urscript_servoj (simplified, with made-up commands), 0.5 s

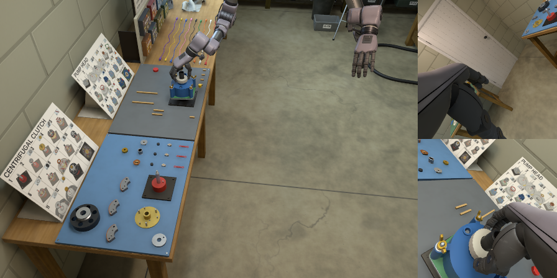R joints -3 13 96 -19 -74 63, 432 -432 137, 1 0 -100, 54 -84 1, 52, tips 15 14 124, 24 80 126, 5 81 125, -12 43 56, -28 40 51. L joints 11 34 126 25 -82 1, 523 387 408, 27 20 -94, -95 24 -21, 96, tips 15 12 123, 26 -105 124, 5 -106 125, -16 -106 122, -40 -102 103. Torso joints 738. Base. Camera 1867 171 1213, -68 -22 -70, -30 95 0
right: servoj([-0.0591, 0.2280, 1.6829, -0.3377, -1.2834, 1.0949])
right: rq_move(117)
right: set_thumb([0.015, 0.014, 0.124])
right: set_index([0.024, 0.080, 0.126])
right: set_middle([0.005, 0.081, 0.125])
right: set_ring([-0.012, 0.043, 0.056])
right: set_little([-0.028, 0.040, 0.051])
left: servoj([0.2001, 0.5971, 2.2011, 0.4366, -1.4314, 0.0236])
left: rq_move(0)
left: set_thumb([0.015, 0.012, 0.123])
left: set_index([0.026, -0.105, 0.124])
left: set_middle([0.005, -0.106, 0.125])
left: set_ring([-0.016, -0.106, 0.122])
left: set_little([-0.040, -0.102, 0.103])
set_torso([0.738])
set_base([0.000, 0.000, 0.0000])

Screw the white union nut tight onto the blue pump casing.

right: servoj([0.2415, 0.1249, 1.3315, -0.4965, -1.7891, 1.8603])
right: rq_move(158)
right: set_thumb([0.016, 0.036, 0.120])
right: set_index([0.023, 0.069, 0.124])
right: set_middle([0.005, 0.069, 0.122])
right: set_little([-0.027, 0.040, 0.051])
left: servoj([0.1987, 0.5994, 2.2018, 0.4391, -1.4308, 0.0256])
